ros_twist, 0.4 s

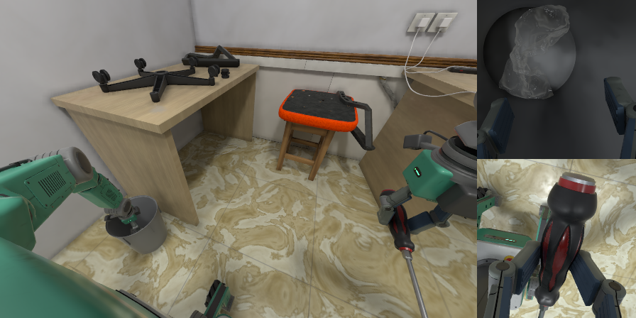R 365 -171 756, 0 0 -100, -1 -100 0, 30. L 311 718 209, 14 21 -97, 56 79 26, 81. Base. Head 23 40. Camera 120 35 1024, 70 30 -65, 39 -92 0

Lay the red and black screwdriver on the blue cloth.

right_twist: {linear: {x: 0.000, y: 0.000, z: 0.000}, angular: {x: 0.00, y: 0.00, z: 0.00}}
right_gripper: {position: 0.000}
left_twist: {linear: {x: 0.000, y: 0.001, z: 0.002}, angular: {x: 0.00, y: 0.00, z: 0.00}}
left_gripper: {position: 0.081}
cmd_vel: {linear: {x: 0.000, y: 0.000}, angular: {z: 0.000}}
head: {pan: 0.00, tilt: 0.00}
